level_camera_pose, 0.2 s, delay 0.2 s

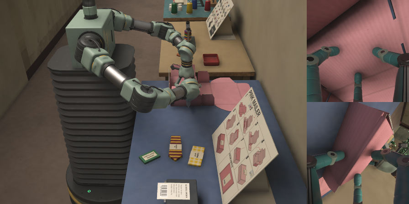R 149 899 1471, 5 59 81, 4 -81 59, 61, tips 0 -38 141, 33 18 140, -34 19 141. L 152 963 1621, -1 100 0, 6 0 100, 76, tips 0 41 144, 41 -28 146, -41 -23 145. Base. Camera 980, -2 54 84, 100 4 0
R537725618505559581504419559061t500500500i500500500m500500500 L538741655499600500506500600076t500500500i500500500m500500500 B500500500

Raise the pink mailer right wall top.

R537725618505560580504420560066t500496504i503502505m498502504 L538740655499600500506500600073t500503503i499504501m502500501
